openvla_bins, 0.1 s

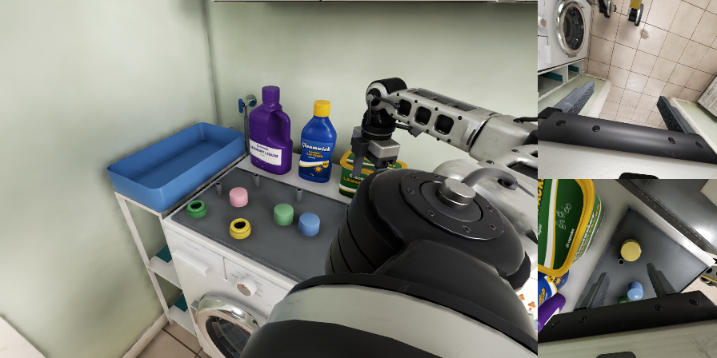R 237 2 644, 0 83 56, 26 54 -80, 66. L -365 85 -14, 0 82 57, -45 50 -74, 110. Base. Head -63 34. Camera 513, 0 -83 -57

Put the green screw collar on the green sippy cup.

112 130 131 128 116 119 153 128 128 128 128 128 128 255 128 128 128 128 128
